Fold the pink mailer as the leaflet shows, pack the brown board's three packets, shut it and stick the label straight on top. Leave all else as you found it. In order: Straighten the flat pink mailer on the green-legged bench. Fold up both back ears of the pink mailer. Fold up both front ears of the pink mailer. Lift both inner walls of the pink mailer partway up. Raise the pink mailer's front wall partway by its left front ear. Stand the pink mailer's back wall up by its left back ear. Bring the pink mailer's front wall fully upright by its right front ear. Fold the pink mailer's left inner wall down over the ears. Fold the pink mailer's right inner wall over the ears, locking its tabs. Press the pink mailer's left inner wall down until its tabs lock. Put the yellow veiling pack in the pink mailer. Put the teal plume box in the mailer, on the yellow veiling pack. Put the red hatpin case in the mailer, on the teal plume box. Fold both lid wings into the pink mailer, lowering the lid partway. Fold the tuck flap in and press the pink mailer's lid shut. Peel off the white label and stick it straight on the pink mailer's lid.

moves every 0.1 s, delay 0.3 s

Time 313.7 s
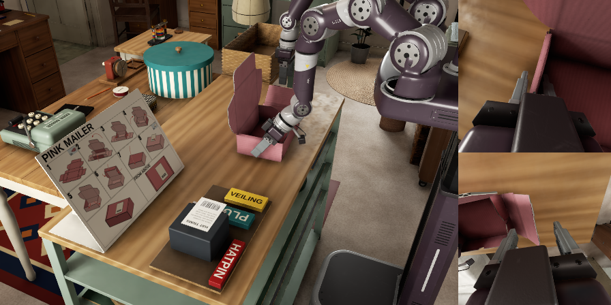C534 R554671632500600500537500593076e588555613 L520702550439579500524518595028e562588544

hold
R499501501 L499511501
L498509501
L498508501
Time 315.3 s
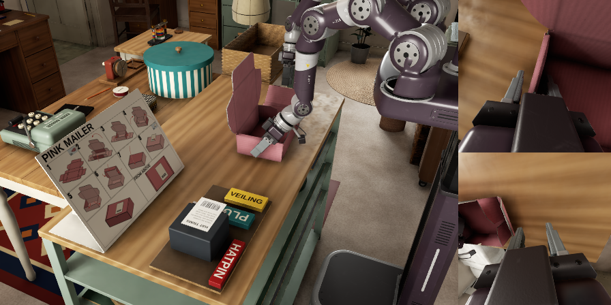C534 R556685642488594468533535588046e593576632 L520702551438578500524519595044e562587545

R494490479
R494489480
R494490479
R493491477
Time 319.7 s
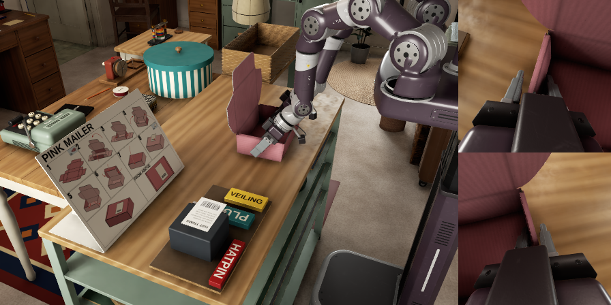C534 R544699611452576543548482586023e597590584 L520702551437578500523519595044e563588545

hold
R501500502
R501500502503503499500
hold
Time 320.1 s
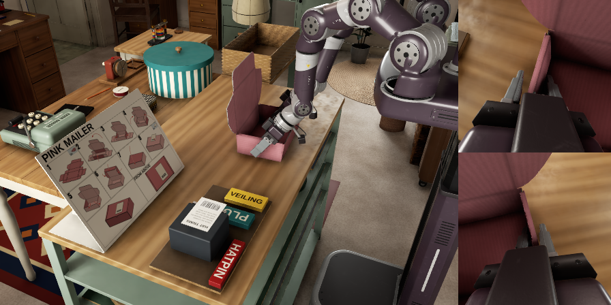C534 R544699611451577541546483587022e598590584 L520702551437578500523519595044e563588545

hold
R500503502503503499508
R500506502
R500509502503502499508
R500512501501501499508
R501513501501501499508
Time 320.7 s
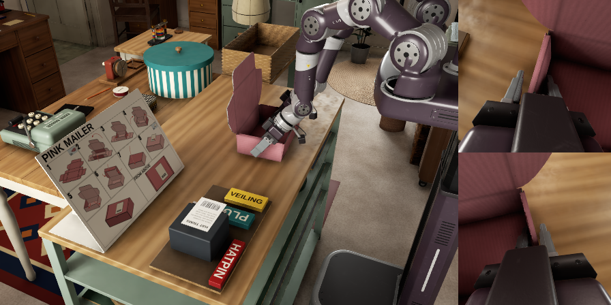C534 R544699611452576543548482586023e597590584 L520702551437578500523519595044e563588545

R501513501
R501513500502501500508
R500512500502501501500
R500511500502501502508
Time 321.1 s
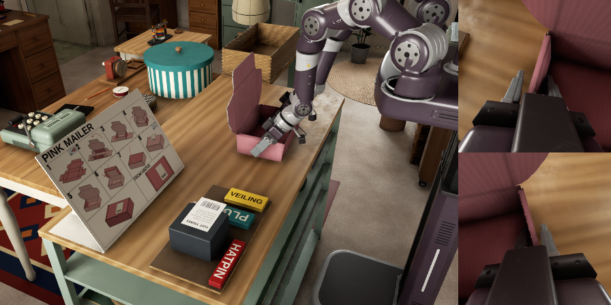C534 R544701612453577542547482586027e596592584 L520702551437578500523519595044e563588545

hold
hold
hold
L503501497500498502500
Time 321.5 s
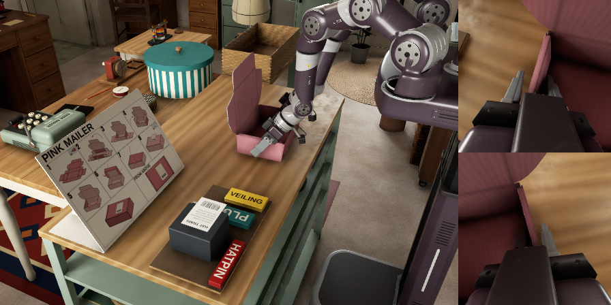C534 R544702612454578542547482586027e596593584 L520702551437578500523519595044e562588545

L505496496500497502500
L505494497
L501492501
L500495501
L499498500
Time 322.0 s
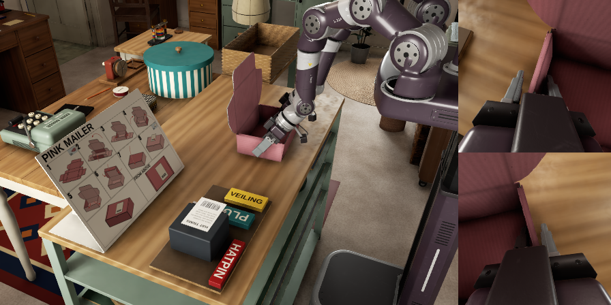C534 R544702612454578542547482586027e596592584 L522700550436577498521519596044e564586546

hold
hold
L499500500
hold
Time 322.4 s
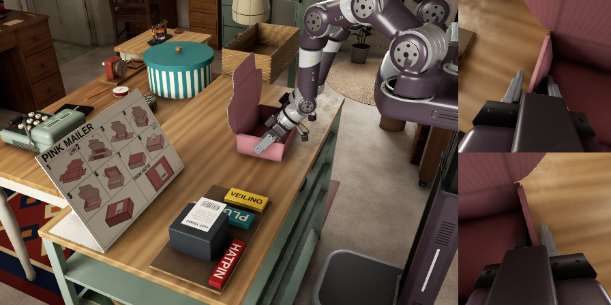C534 R544702612454578542547482586027e596592584 L522699550436576498520519596044e564585546

L497500500
hold
L498501499
hold
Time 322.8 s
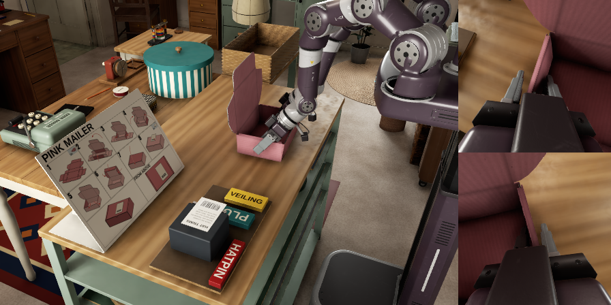C534 R544702612454578542547482586027e596592584 L522699550436576498520520596044e564585546

hold
R499505500503501503492 L499502500500500500492
R499502500 L500504500
R499499500 L500504499500500500492
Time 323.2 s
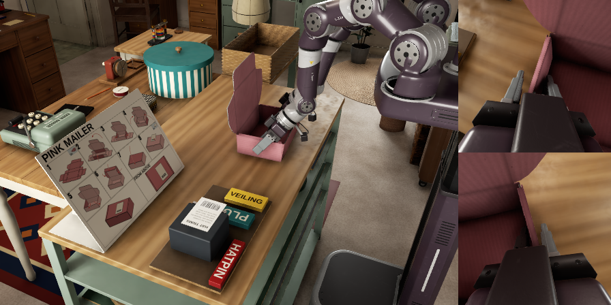C534 R544702612454578542547481586027e596592584 L521699550436576498520519596044e564585546

R499497501 L500504497
R499496500 L500503498500500501492
R500496500
hold
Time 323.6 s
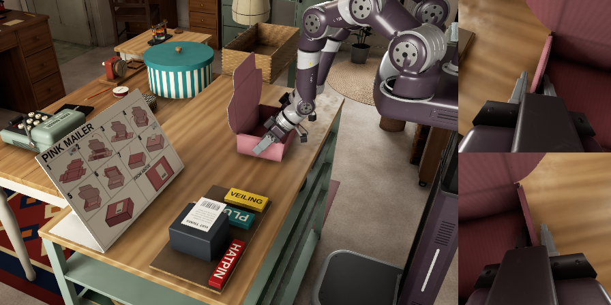C534 R544702611453578542547482586026e597592584 L521700550436577498521519596029e564587546

L500502499499498500492
L500502499499498500492
hold
hold
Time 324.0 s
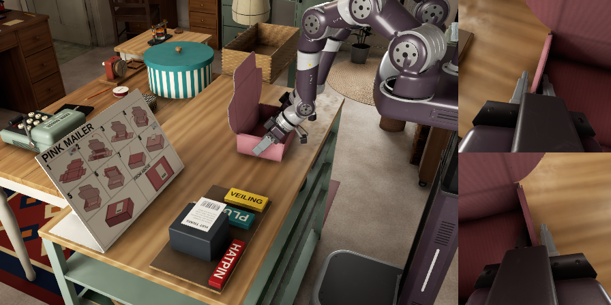C534 R544701611453578542547482586025e597592584 L521700550436577501522518596026e563586545

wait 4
R501499500503501501506 L500503498498497501506
R501501501 L500505498
R501502501502501502506 L500507497
R500503500 L500509497
R501505501 L500511496498497502506
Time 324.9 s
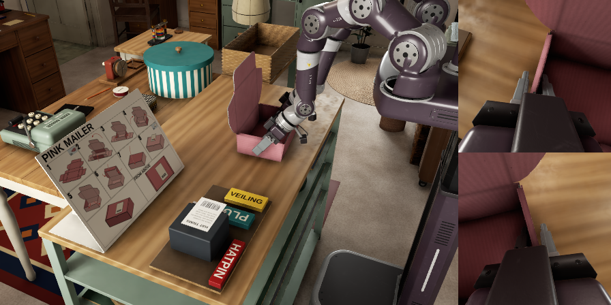C534 R544701612453578542547482586026e597592584 L521700550436577502523517596025e563586544

R501507501503501501500 L500513496
R501508501 L500513496499497502506
R501510501 L499514497499498502506
L499513497499498502506
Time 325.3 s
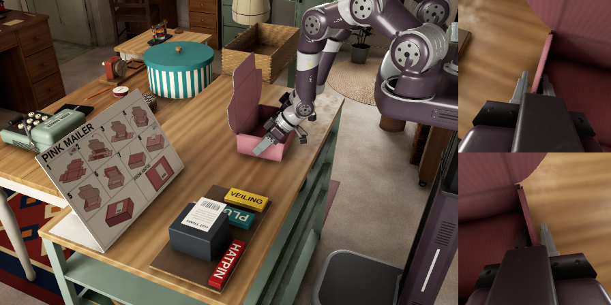C534 R544702612453577542547482586026e596593584 L521701550436577501522518596027e563588545

hold
hold
R501508501502501501508 L499513497499498503508
R501506501 L499514497
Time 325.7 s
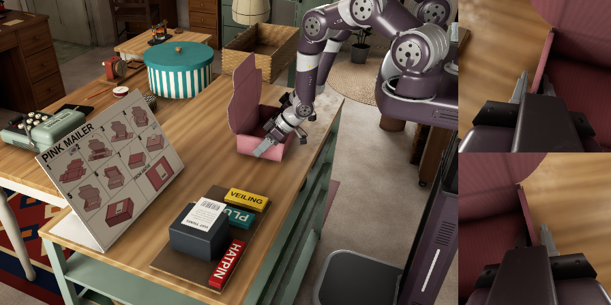C534 R544702612453577542547482586026e596593584 L521702550437578500522518596028e562588545

L499514498
L498514498
R501508501 L498511498
R501510500 L498508498
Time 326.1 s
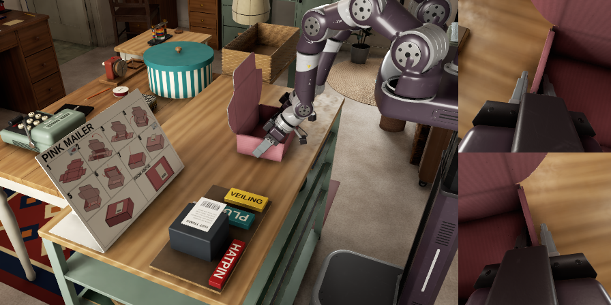C534 R544702612453578542547482586026e596593584 L521703550438579500522518596028e562588545

R501512500 L498506498
R501514501 L498503498
R500514501
L498504498500498505508
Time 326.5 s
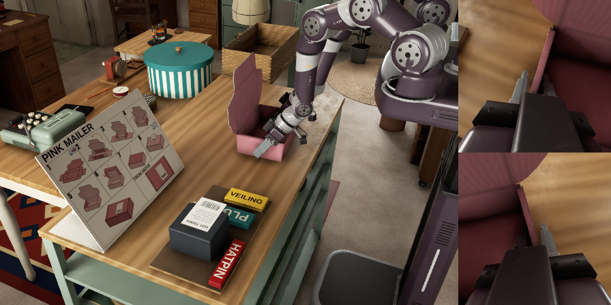C534 R544702612453578542547482586026e596593584 L521703550439579499522518596028e562588545

R500509501 L499505498
R500506501 L499506498
R500505501 L499507498
R500505501
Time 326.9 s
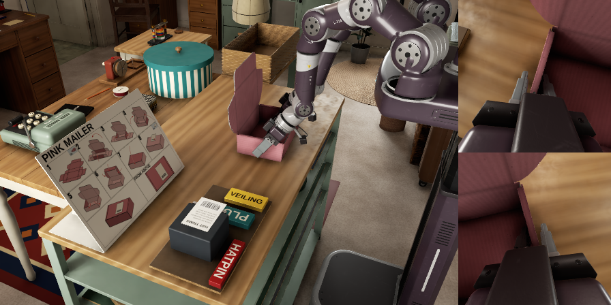C534 R544702612454579541547482587026e596593585 L521702550438578499522519596028e563588545

hold
hold
R499500499502501503518 L500501500501499504540
R498493497501500503500 L500495503502500503540
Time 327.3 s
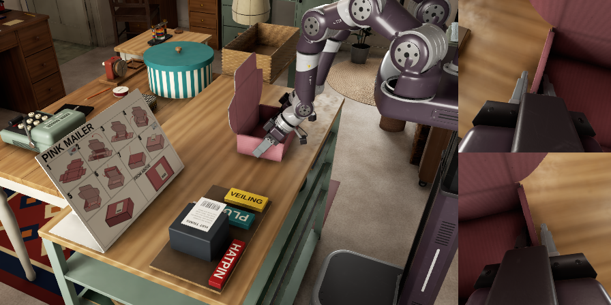C534 R544702612454578541547482587026e596593584 L521702550438578499522518596028e563588545

R497485494496496503500 L502486505505504500530
R499477492491493502500 L503477506508507496500
R501463494489493500500 L504463504508507493500
R503452497489494497500 L502453499506505491500
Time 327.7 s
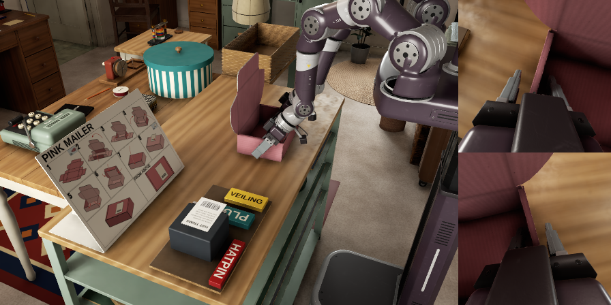C534 R543700611452578540546484587044e598589585 L521701551438578502523516596069e563585544

R508451501488496491500 L498455481501504489500
R516457504486497485500 L494466460496502486500
R524466509486498481500 L490483441493501483500
R530476512489499479500 L488497430492500481500
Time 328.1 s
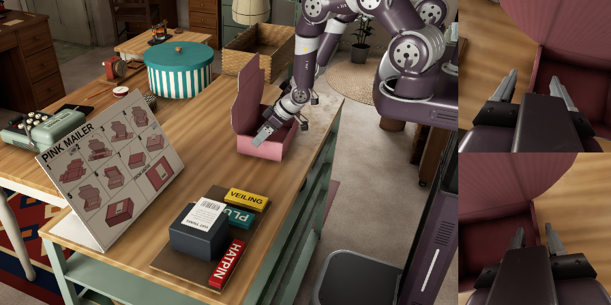C534 R544684609451584522537497593044e605572589 L522685551448584515533503594069e560565534

R534480514492500477500 L487502425493500480500
R535482515494500477500 L487503424494501481500
R530486512497499481500e493489511 L489502423494503483500e488509448
R521490509499499487500 L492501426495504485500
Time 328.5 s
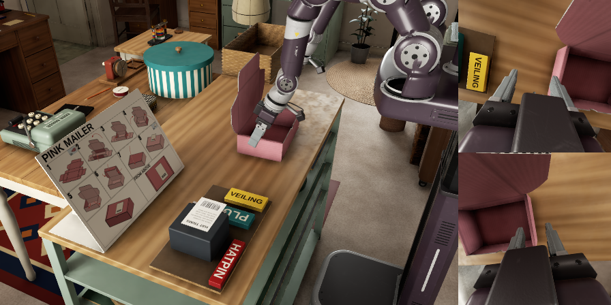C534 R552671612471596506535504593044e599554597 L519679530468594509535503593069e553556518

R512494504500500493500 L495500442496503489500
L495500465497502493500
L497501483
L499500494498501499500
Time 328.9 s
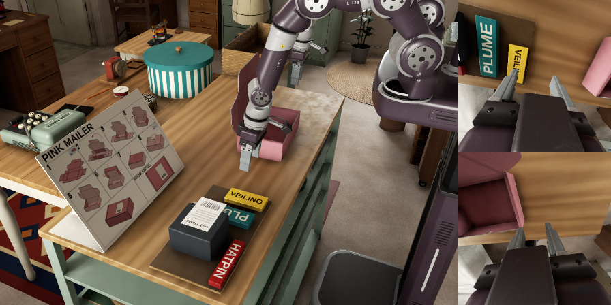C534 R563665617498600500535501594044e595545604 L513680497495600502540500592069e547559493

hold
hold
hold
hold
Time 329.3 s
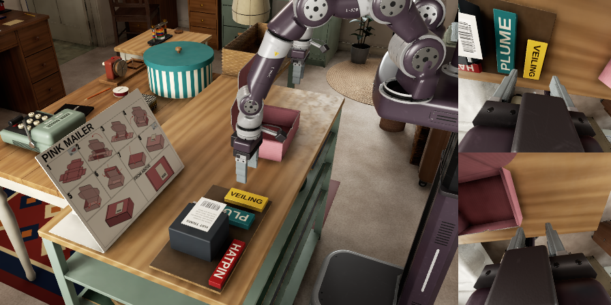C534 R563665617499600500535500594044e594546604 L511680490499600500542500591069e546560491

hold
hold
R502500500 L502499500
L503498500
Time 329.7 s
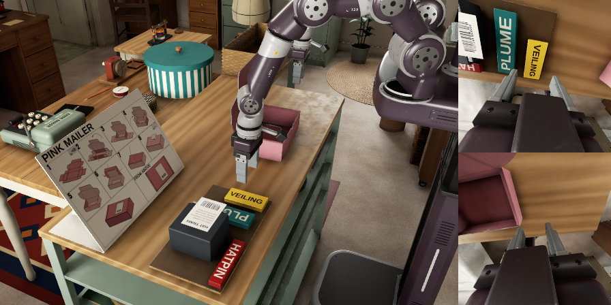C534 R563665617499600501535500594044e594546604 L512680490499600500542500591069e546560491

hold
hold
hold
L501520499500499499500
L502541499
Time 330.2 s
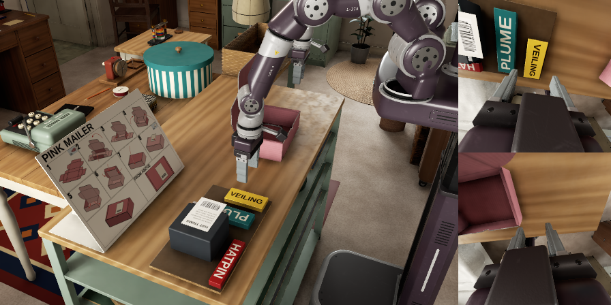C534 R563665617499600501535500594044e594546603 L512680490499600500542500591069e546560491

L502551499
L501547499
L501536500
L501522500
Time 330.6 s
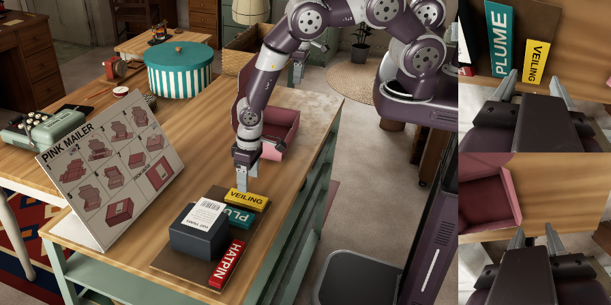C534 R563665617499600500535500594044e594546604 L512694490501600500541500591069e542572491

L501509500
hold
hold
hold
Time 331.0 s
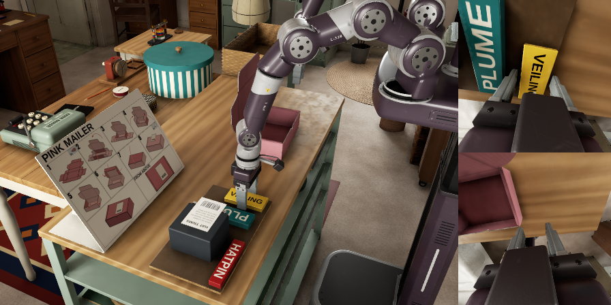C534 R563665617499600501535500594044e594546603 L512705490501600500541500591069e540582491

L501499500500500500496
hold
L501499500500500500496
hold
L501499501500500500496
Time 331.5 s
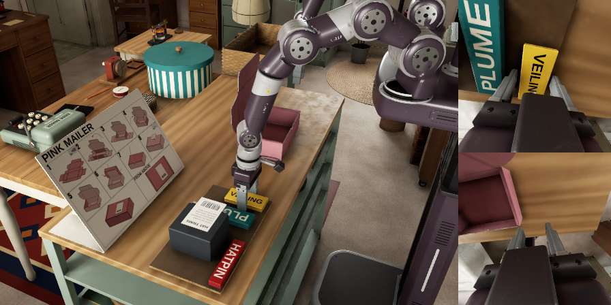C534 R563665617499600501535500594044e594546604 L512705490500600500541500591065e540582491

hold
L501499500500500501496
hold
L501499500500500500496
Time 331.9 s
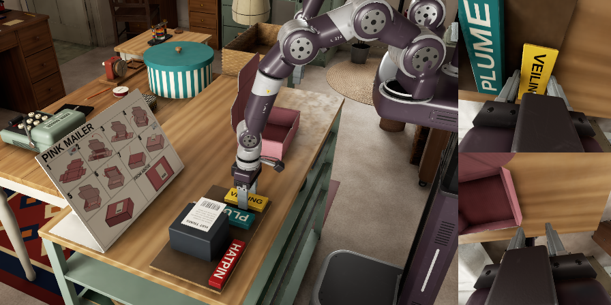C534 R563665617499600501535500594044e594546603 L513705490501600500541500591057e540582491

hold
L501496500
L501482500500500500506
L502465501
L504450507500505500500
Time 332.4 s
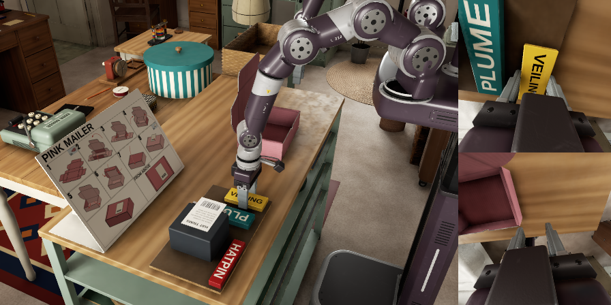C534 R563665617499600501535500594044e594546604 L512705490500600500541500591054e540582491

L506445516500511500500
L510462533500523499500
L514483549500534499500
L515496556500539499500
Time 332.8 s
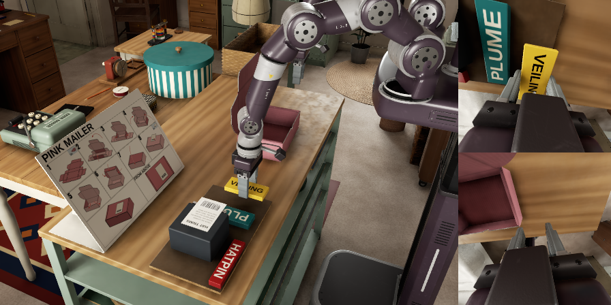C534 R563665617499600501535500594044e594546604 L513689491499600500546500589054e544565493

L516499559500540499500
L517500562501539500500
L519500565501538500500
L519501567501534500500
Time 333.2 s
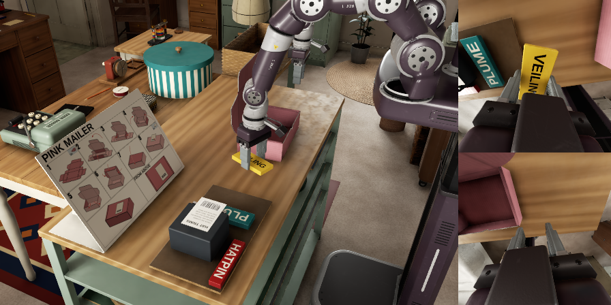C534 R563665617499600501535500594044e594546604 L517682508500600499578500563054e547561504

L519501569501530500500
L519502568501526499500
L519502568501523499500
L519502568502520500500
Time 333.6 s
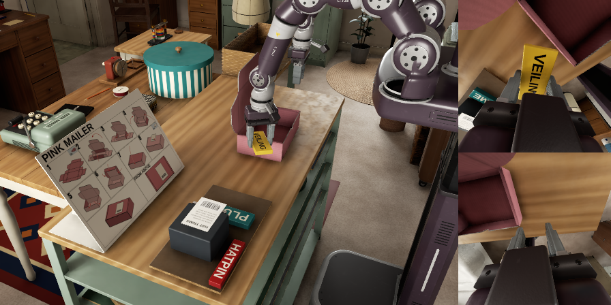C534 R564665617499600501535500594044e594546603 L525682539500600499600500508054e554562527

L519501564502518500500
L515501549501514500500
L509501531501509500500
L504500514
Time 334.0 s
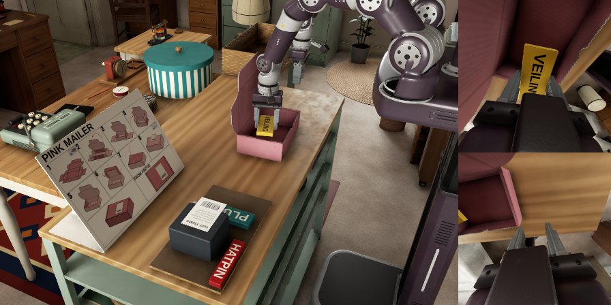C534 R563665618499600500535500594044e594546603 L532683568500600499597500476054e561568543

L502499505501502500500
L501499501
hold
hold
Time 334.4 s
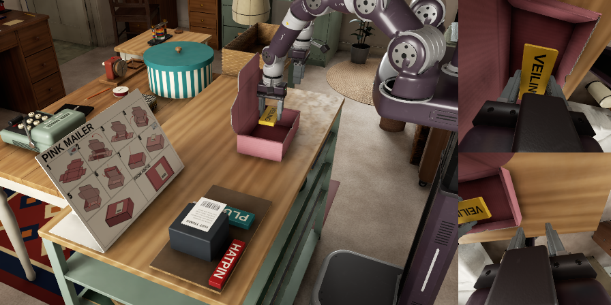C534 R564665618499600500535500594044e594546603 L535684579500600500594500465054e564571547

hold
R501499499
L501499498
L501499497
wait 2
